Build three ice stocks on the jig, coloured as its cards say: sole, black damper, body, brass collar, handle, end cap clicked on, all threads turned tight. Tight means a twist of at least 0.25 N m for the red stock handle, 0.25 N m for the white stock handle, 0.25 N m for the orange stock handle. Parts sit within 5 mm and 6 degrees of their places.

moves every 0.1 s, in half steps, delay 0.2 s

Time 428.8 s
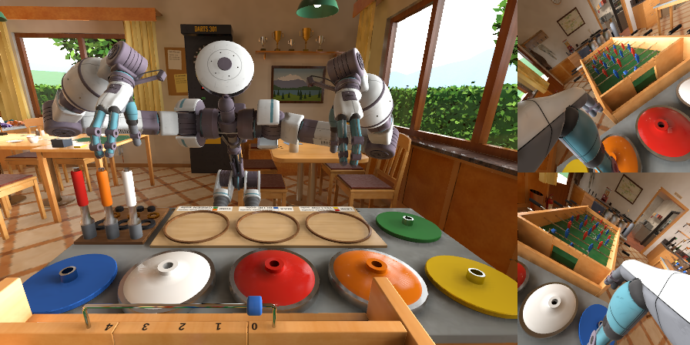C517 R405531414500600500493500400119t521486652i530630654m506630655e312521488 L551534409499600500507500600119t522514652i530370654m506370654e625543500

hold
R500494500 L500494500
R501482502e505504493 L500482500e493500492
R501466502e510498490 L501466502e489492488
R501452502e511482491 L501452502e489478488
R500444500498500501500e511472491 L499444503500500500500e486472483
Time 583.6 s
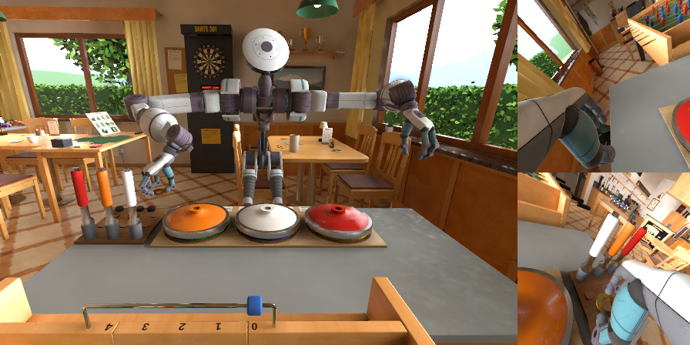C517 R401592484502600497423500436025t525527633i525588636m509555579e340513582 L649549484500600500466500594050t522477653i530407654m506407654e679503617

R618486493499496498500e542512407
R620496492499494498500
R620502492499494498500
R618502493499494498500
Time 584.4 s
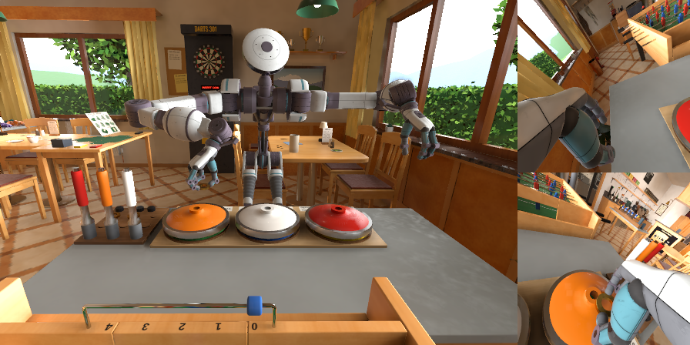C517 R449588481504600495428499431025t525527633i525588636m509555579e361520545 L649550484500600500466500594050t522477653i530407654m506407654e679503617

R620502492499494498500
R619502495499494498500e594484414
R619502495498494497500e605450413
R618498493496494498500e607454421
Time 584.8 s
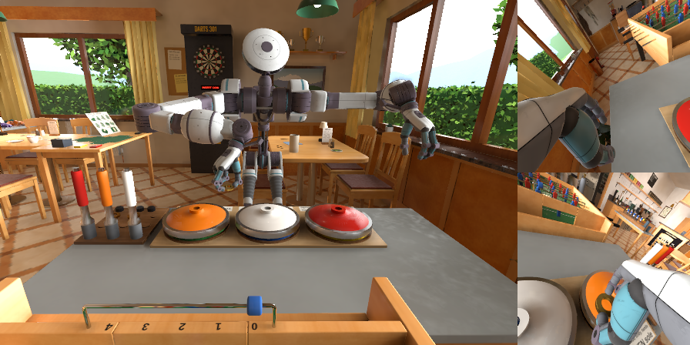C517 R473589479505600494430499428025t525527633i525588636m509555579e379522527 L649550484500600500466500594050t522477653i530407654m506407654e679503617

R618500493499494498500e609458429
R619502495499494498500e611474437
R618498493498494497500e618468445
R617502496498494497500e616470453
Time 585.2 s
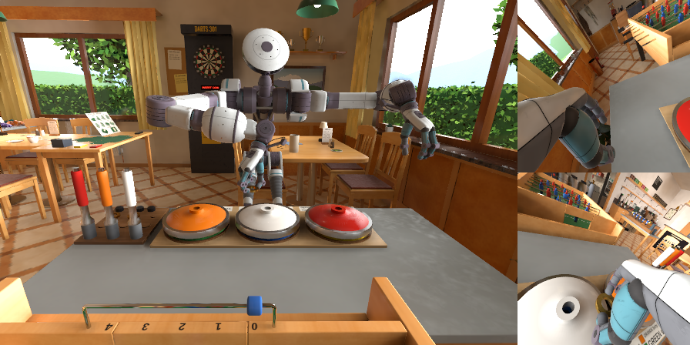C517 R498589478507599492433499425025t525527633i525588636m509555579e401513512 L649550484500600500466500594050t522477653i530407654m506407654e679503617

R618498493e615482460
R618500493499494498500e609502468
R618502493499494498500
R618502493496494498500
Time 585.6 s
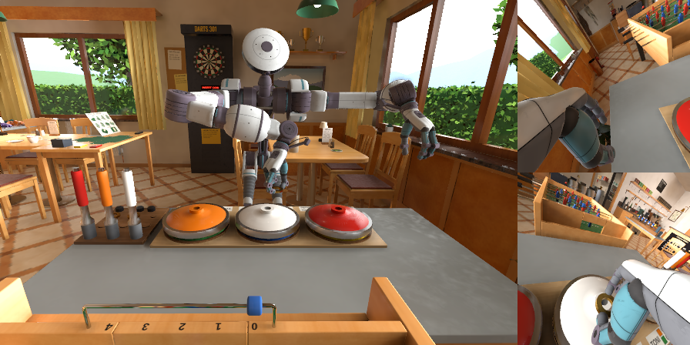C517 R522589476508599492436499423025t525527633i525588636m509555579e425509503 L649550484500600500466500594050t522477653i530407654m506407654e679503617

R619504495496494498500
R616506494498494497500
R607512494498494497500
R594516495498496497500
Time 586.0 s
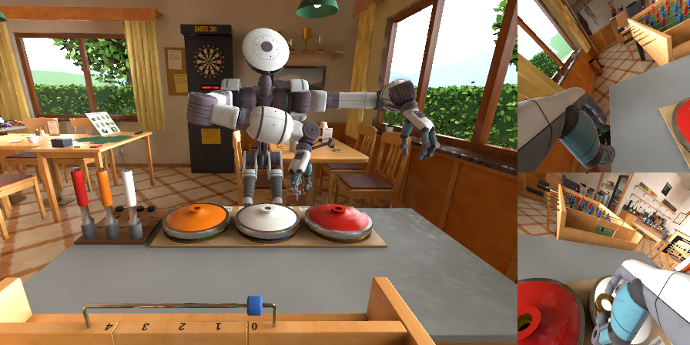C517 R546590475509599491439498421025t525527633i525588636m509555579e447512500 L649550484500600500466500594050t522477653i530407654m506407654e679503617

R569520496496496498500
R548520496496494498500
R524518498498494497500
R509514500498496497500
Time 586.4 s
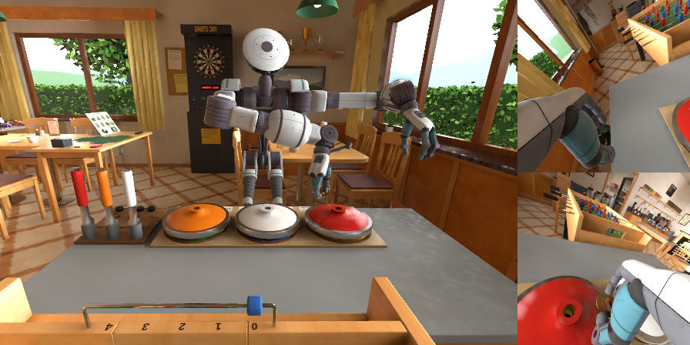C517 R562594474511599490442498419025t525527633i525588636m509555579e461515500 L649550484500600500466500594050t522477653i530407654m506407654e679503617

R502508499
hold
hold
hold
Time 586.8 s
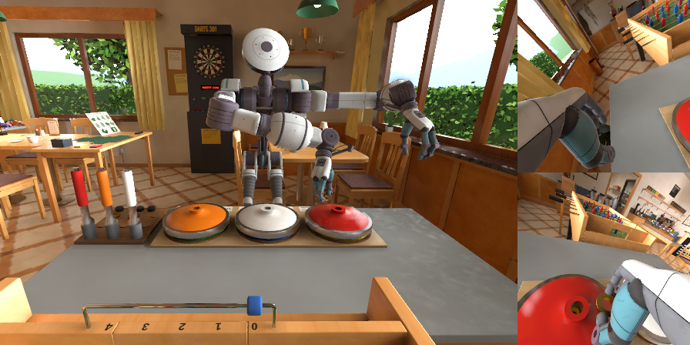C517 R563596473512599489443498418025t525527633i525588636m509555579e462516501 L649550484500600500466500594050t522477653i530407654m506407654e679503617

hold
hold
R510502497
R525504491
R542508485e534538508
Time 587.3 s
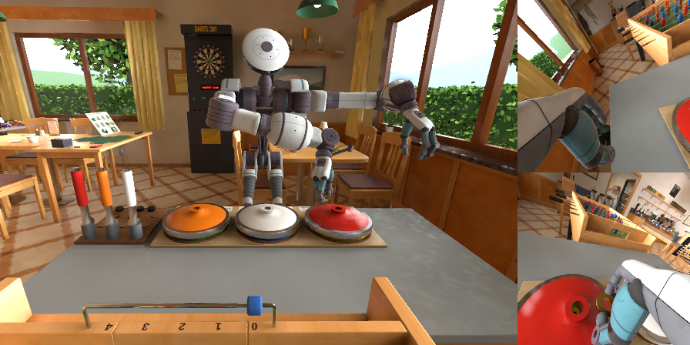C517 R564596473512599489443498418025t525527633i525588636m509555579e462516501 L649549484500600500466500594050t522477653i530407654m506407654e679503617

R553512479e540570514
R549524481e538576518
R539528484e536554514
R523528492e520538511
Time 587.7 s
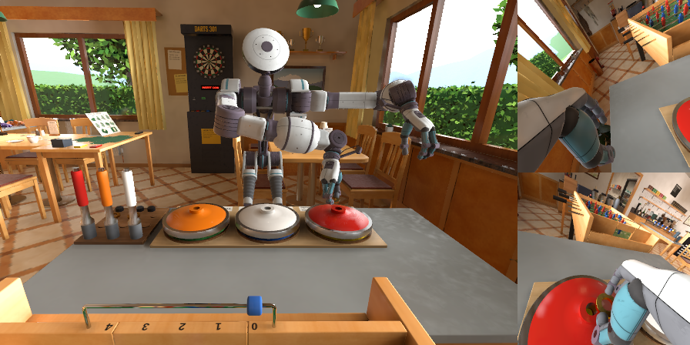C517 R573599470512599490443499418025t525527633i525588636m509555579e470527503 L649550484500600500466500594050t522477653i530407654m506407654e679503617

R508526498t501505499i501494498m500500499e508534509
R500516500t500502500i500498500m500500499e498522505
R499512498t500499500i500501500m500500501
R499504498m500500501
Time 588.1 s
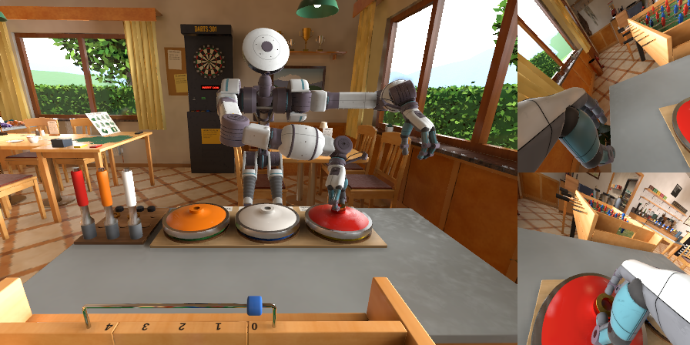C517 R576604469512599490443498418025t525527634i525589636m509555579e473533505 L649550484500600500466500594050t522477653i530407654m506407654e679503617

Rt500499500i500501500
R500502500t500498500
R500500500t500496502i500503500
Rt499494505i499506503m500499504
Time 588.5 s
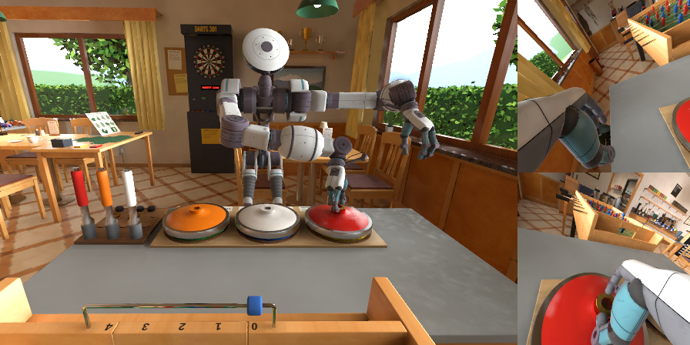C517 R576604468512599489443498418027t525526633i525590636m509555580e473534505 L649550484500600500466500594050t522477653i530407654m506407654e679503617

Rt499494506i499504503m500500507
Rt498494505m500499509
Rm500500507
R501506502t498493503i500499500m500500505
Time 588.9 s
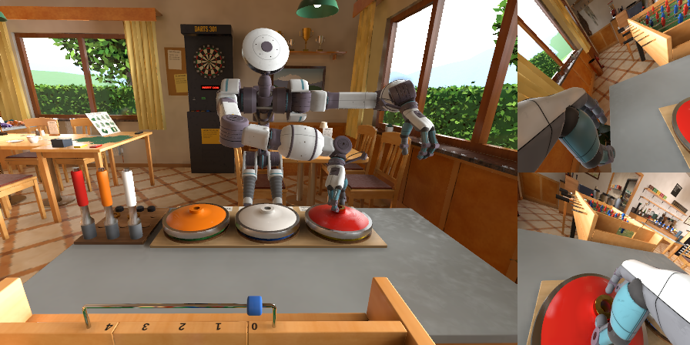C517 R576603468513599489443498418031t524524637i524595639m509554587e472533505 L649549484500600500466500594050t522477653i530407654m506407654e679503617

R500492500t500499499m500500503
R500472500501502502500t501503497m500500502
R500452500501504502500
R500434500501506502500
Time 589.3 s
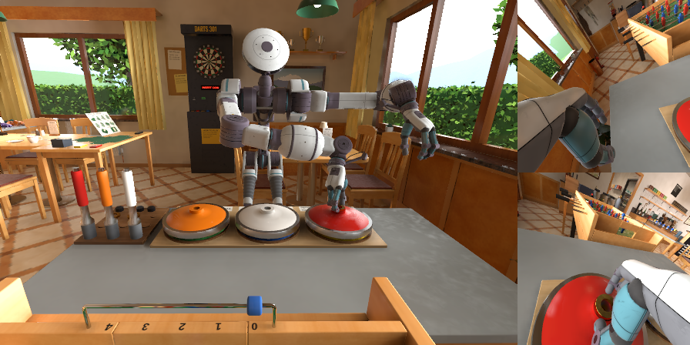C517 R576602468512599490443498418034t523520638i524595639m509554592e473532505 L649550484500600500466500594050t522477653i530407654m506407654e679503617

R500416500
R498402501501504502500
R487388501502504503500
R470380501502506503500e479408487
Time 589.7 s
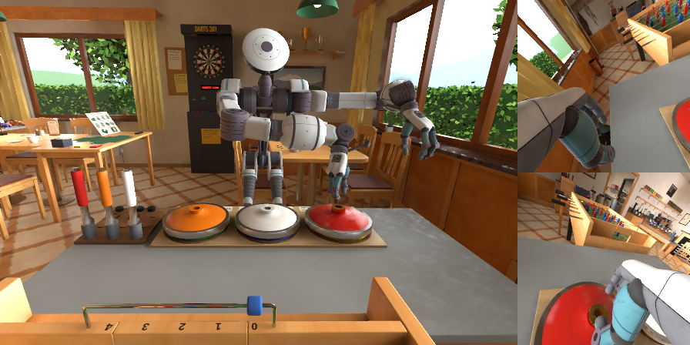C517 R576585469511599490440498420033t524522636i524595639m509554592e473524503 L649550484500600500466500594050t522477653i530407654m506407654e679503617

R442390503e450398485
R414410507503504501500e424376488
R388448509504506502500e408362497
R371476509504506502500e401358508
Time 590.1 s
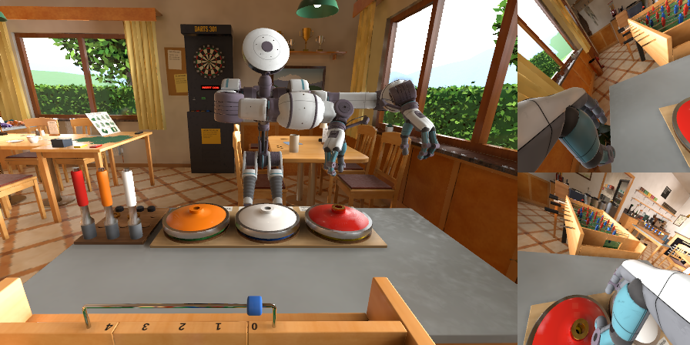C517 R566564470510599490438498422033t524522636i524595639m509554592e464504500 L649550484500600500466500594050t522477653i530407654m506407654e679503617

R365508510504506502500e391414511
R366522511504504502500e387468511
R368532510504504502500e385502512
R369534508504506502500e385508517
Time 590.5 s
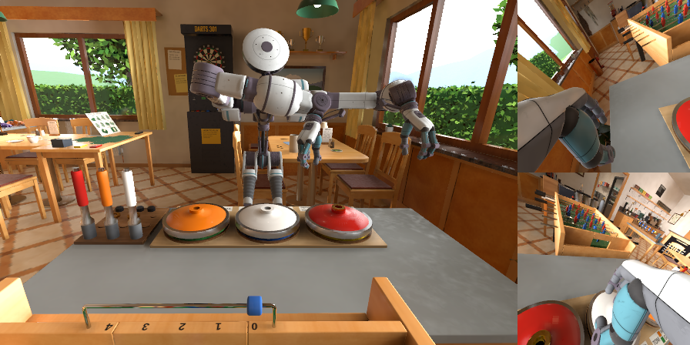C517 R540562472508599490435498424033t524522636i524595639m509554592e442485502 L649549484500600500466500594050t522477653i530407654m506407654e679503617

R368536510504506502500e387508523
R371532511504506502500
R371530511504504502500
R371532511504504502500
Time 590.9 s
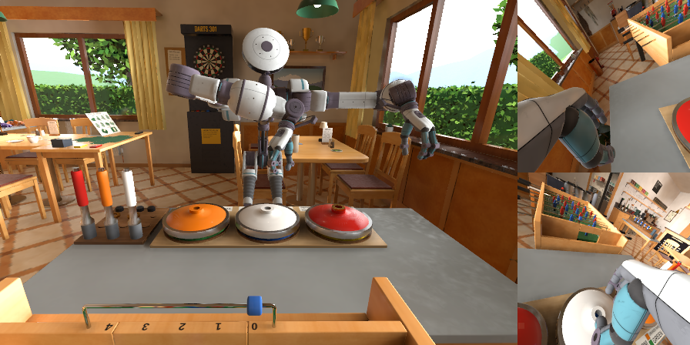C517 R513569474507599492432499426033t524522636i524595639m509554592e418486507 L649549483500600500466500594050t522477653i530407654m506407654e679502617

R370532510504506502500
R371532511502506503500
R372530510502506503500
R372530510e393508567
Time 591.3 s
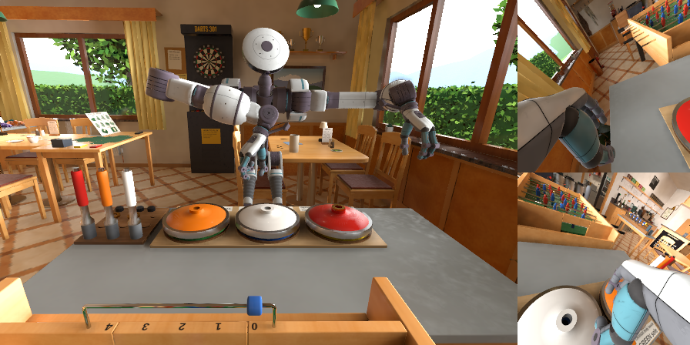C517 R486576476506600493430499429033t524522636i524595639m509554592e395490516 L649550484500600500466500594050t522477653i530407654m506407654e679502617

R371530511503504501500e396504575
R371530511501506502500e399518581 Le500500500
R372526510501506502500e402530588
R371532511502506503500e411528590
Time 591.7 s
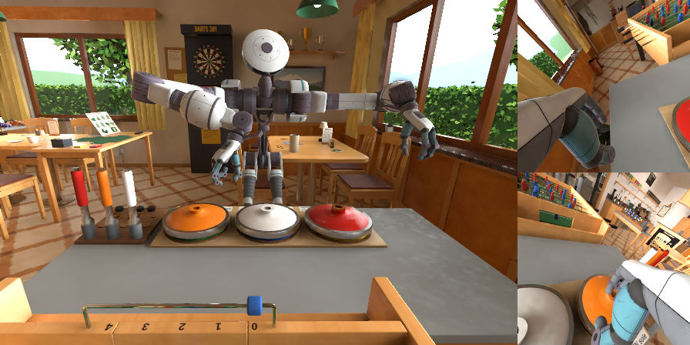C517 R460582479505600494428500431033t524522636i524595639m509554592e373492531 L649550484500600500466500594050t522477653i530407654m506407654e679504617

R369536512504504502500
R371530509501504502500
R372530510501506502500
R372530513501506502500e439516599
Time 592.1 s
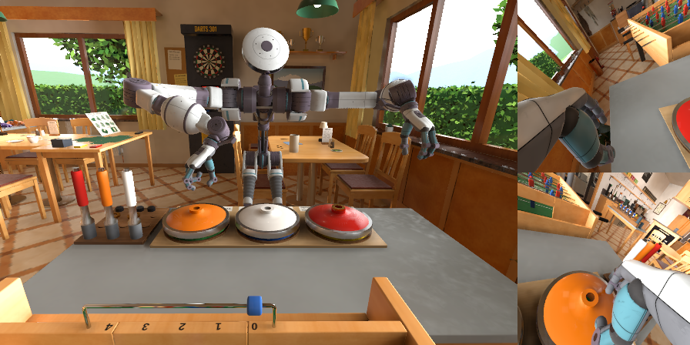C517 R434588481503600496426500433033t524522636i524595639m509554592e355497551 L649550483500600500466500594050t522477653i530407654m506407654e679502617

R371530511501504502500e446514600
R370530510501504502500e452514598
R371530509501506502500
R372532513501506502500
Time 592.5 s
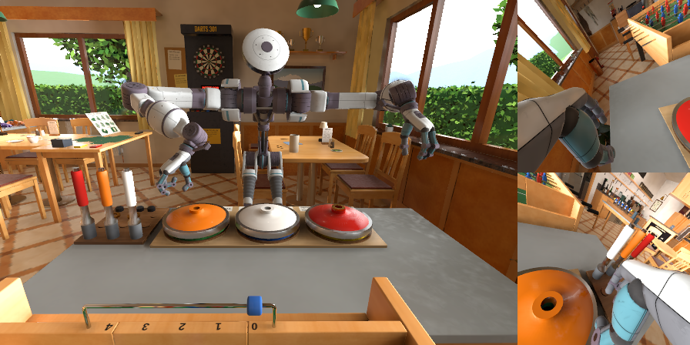C517 R407594483502600497423500436033t524522636i524595639m509554592e344501572 L649549484500600500466500594050t522477653i530407654m506407654e679503617

R371532511501504502500
R375534511501504502500
R390532509501506502500
R410530507501506502500e490506540
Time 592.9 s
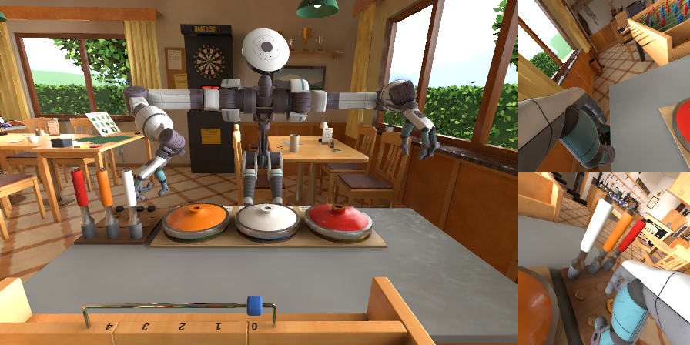C517 R381601486502600499421500438033t524522636i524595639m509554592e337505590 L649549484500600500466500594050t522477653i530407654m506407654e679503617

R434528505501504502500e495500524
R453524502501504502500
R473520501501504502500
R489516501
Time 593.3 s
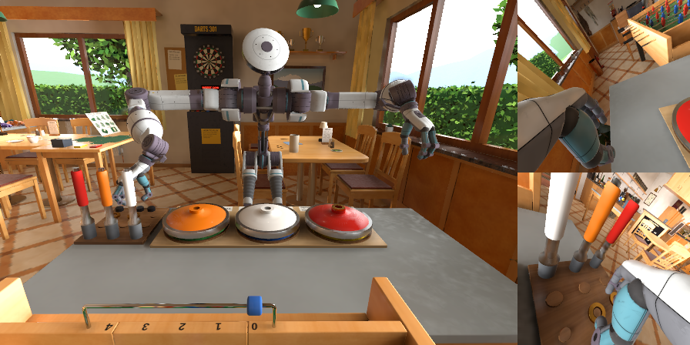C517 R366607487501600500419501441033t524522636i524595639m509554592e336506596 L649549484500600500466500594050t522477653i530407654m506407654e679503617

R500508500499502503500
Re500506500
R500500500
hold
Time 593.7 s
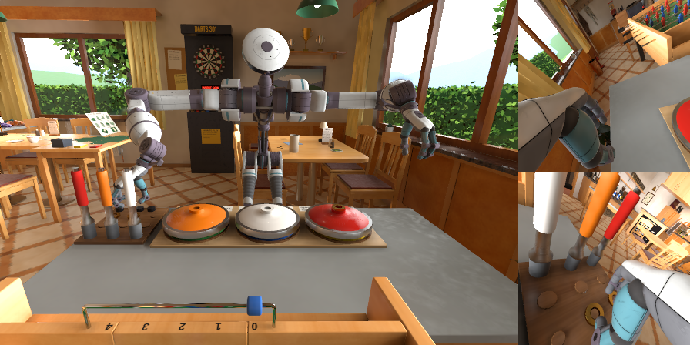C517 R365609487500600500418500442033t524522636i524595639m509554592e336506595 L649550484500600500466500594050t522477653i530407654m506407654e679503617

hold
hold
R502500499
hold
hold
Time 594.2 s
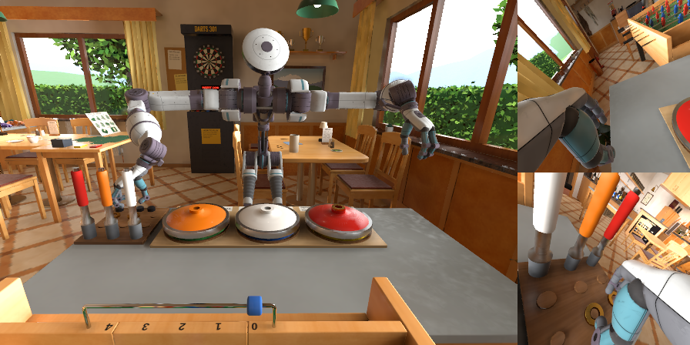C517 R365609487500600500418500442033t524522636i524595639m509554592e336507595 L649549484500600500466500594050t522477653i530407654m506407654e679503617

hold
R500510500
R500520500
R503534501
R502542499
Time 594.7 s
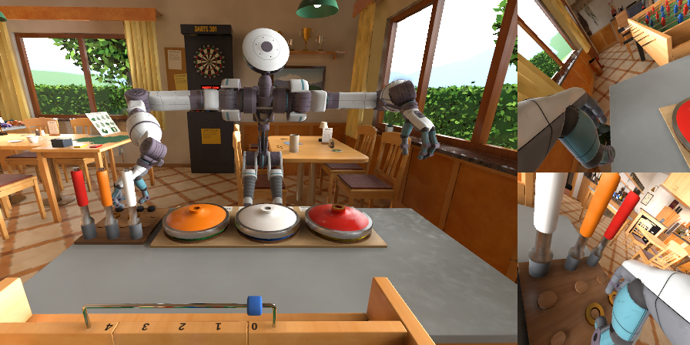C517 R365610487500600500418500442033t524522636i524595639m509554592e336507594 L649549484500600500466500594050t522477653i530407654m506407654e679503617

R502544499
R500540500
R498530501
R499522503t500502497i500498497
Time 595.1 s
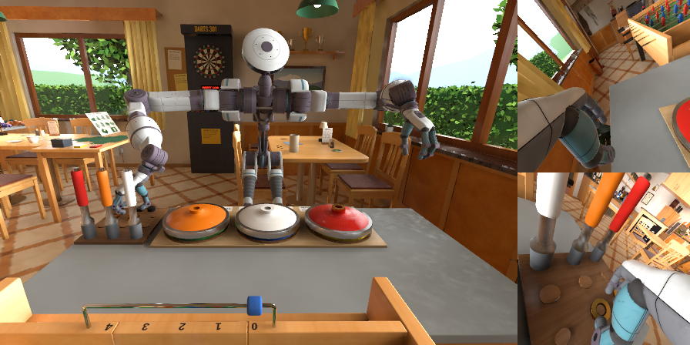C517 R365618487500600500418500442033t524522636i524595639m509554592e337509591 L649550484500600500466500594050t522477653i530407654m506407654e679503617

R503514501t501505497i501495497
R502508499t500508497i501492497
R500506500t500509499i500496499
Rt500498502i500502500
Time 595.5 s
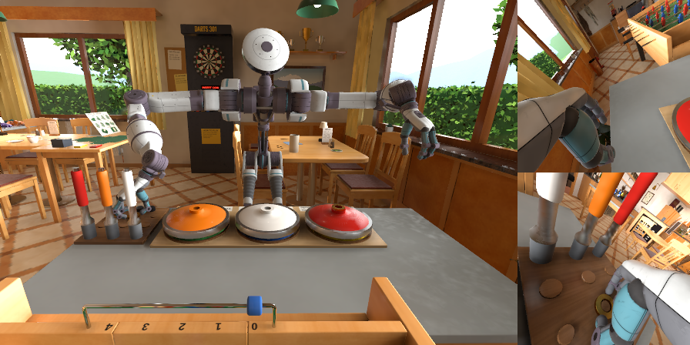C517 R365623487500600500418500442027t524525634i525591636m509554592e338509589 L649549484500600500466500594050t522477653i530407654m506407654e679503617

Rt501500501i500499499m500500498
R498502501t501503500i501495499m500499496
R500498500
R500494500t500508497i501492498m500500496
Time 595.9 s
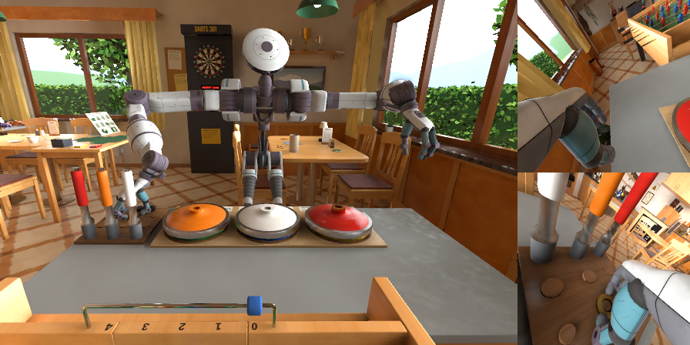C517 R365623487500600500418500442026t524526635i525590635m509554591e338510589 L649550484500600500466500594050t522477653i530407654m506407654e679503617

R500488500m500500496
R500486500t501508497m500500496
R500484500m500500496
R501484497m500500496
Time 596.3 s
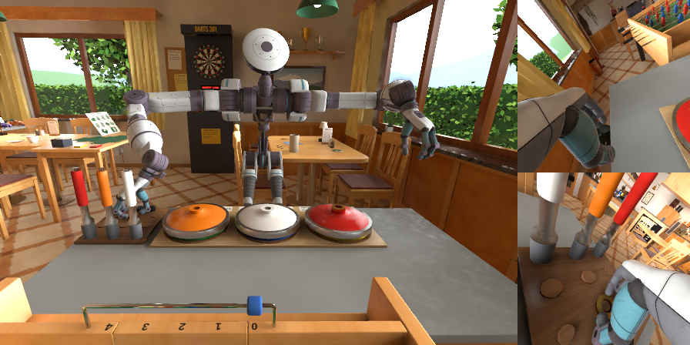C517 R365621488500600500418500442023t524528634i525588635m509554586e337509590 L649550484500600500466500594050t522477653i530407654m506407654e679503617

R505488493m500500496
R510496485t500506498i501495498m500500498
R510504485t500502499i500498499m500500501
R507510489t500499500i500501500m500500503
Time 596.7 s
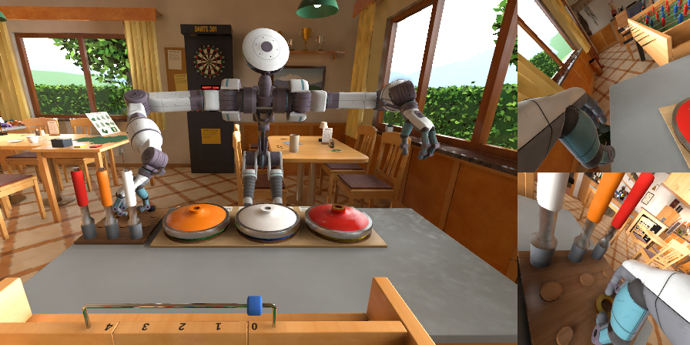C517 R366619487500600500418500442023t525528634i525588635m509554581e337509590 L649549484500600500466500594050t522477653i530407654m506407654e679503617

R504510495m500500502
R502508499t500498500i500501500
R500504500t500496501i500504500m500500504
R501504497t499495502i499505502m500500507
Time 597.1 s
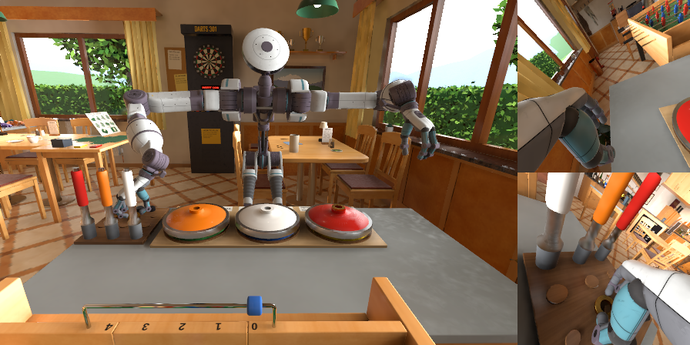C517 R367620485500600500418500442024t525527634i525589635m509554583e338509587 L649550484500600500466500594050t522477653i530407654m506407654e679503617

R501502497m500500507
Rm500501505
Rm500501503
hold
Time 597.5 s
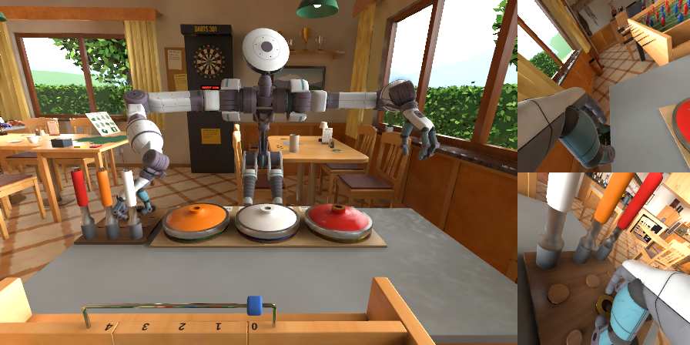C517 R367621484500600500418500442031t524522635i524594637m509554590e338509586 L649550484500600500466500594050t522477653i530407654m506407654e679503617

Rm500500501
R497502502
R495506503t501502498i501498498
R495510503t501506498i501495498
R498512501t500509498
